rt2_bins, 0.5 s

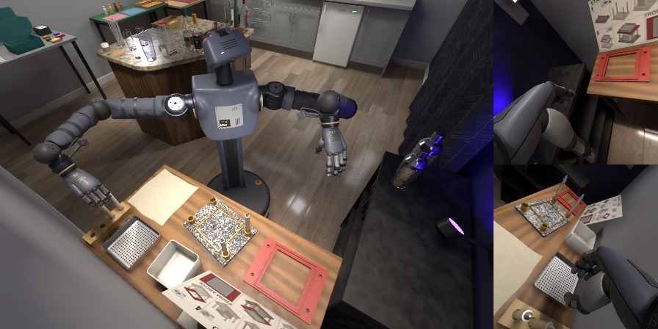R 401 -536 241, 1 0 -100, 65 76 1, 36, tips 15 22 124, 21 72 125, 4 72 125, -13 73 121, -27 75 109. L 478 305 315, 0 0 -100, -100 0 0, 96, tips 15 12 123, 21 -106 124, 4 -106 125, -13 -107 122, -28 -104 102. Base. Camera 972 -70 950, -65 11 -75, 19 98 -2

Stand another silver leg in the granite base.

0 103 84 113 128 128 120 161 128 128 128 128 128 128 128 128 128 128 128 128 128 128 128 128 128 128 128 128 128 0 128 128 128 128 128 128 128 128 128 128 128 128 128 128 128 128 128 128
